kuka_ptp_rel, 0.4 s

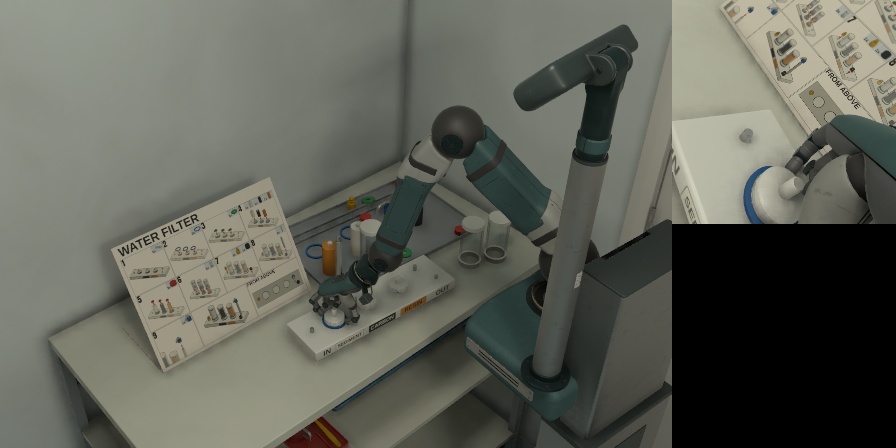R joints -34 38 126 -21 6, 450 289 37, -4 5 -100, 87 50 -1, 35, tips 15 13 114, 15 80 115, 6 44 64. Torso joints 691. Base. Camera -696 1084 1378, 65 -46 -61, -58 -81 -1

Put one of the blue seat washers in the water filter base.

PTP_REL {A1 -0.01, A2 0.03, A3 -0.11, A4 0.10, A5 0.01}
GRIP(39.9)
SET_thumb({thumb_x -0.1, thumb_y -2.0, thumb_z -0.2})
SET_index({index_x 0.0, index_y 1.9, index_z 0.4})
SET_middle({middle_x 0.0, middle_y -1.0, middle_z 3.7})
